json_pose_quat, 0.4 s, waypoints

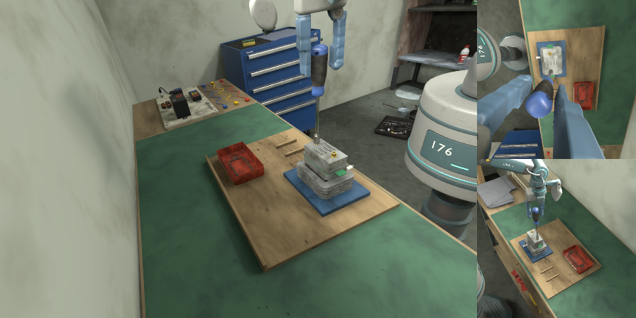R 517 -156 1161, -1 -1 -100, 90 -44 0, 43. Base. Camera 862 238 1317, -29 -77 -57, -87 46 -16
{"arm": {"position": [0.517, -0.156, 1.161], "rotation": [0.001, 0.849, 0.528, -0.004], "gripper": 0.043}, "base": [0.000, 0.000, 0.000]}

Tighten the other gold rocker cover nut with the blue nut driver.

{"arm": {"position": [0.514, -0.137, 1.161], "rotation": [-0.001, 0.504, 0.864, -0.001]}}
